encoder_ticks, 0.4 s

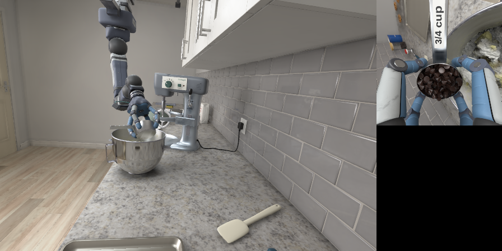R joints -23 19 106 -2 -78 -133, 517 230 200, 67 30 -68, -73 45 -52, 71, tips 0 -43 146, 44 0 147, 0 44 147, -43 1 146. Torso joints 617. Base. Camera 1242 303 396, -97 12 -22, 11 99 9
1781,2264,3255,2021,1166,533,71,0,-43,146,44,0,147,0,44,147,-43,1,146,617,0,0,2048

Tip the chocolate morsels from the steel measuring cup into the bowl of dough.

1775,2156,3284,2048,1407,512,56,0,-27,142,21,0,140,0,20,140,-20,0,140,617,0,0,2048
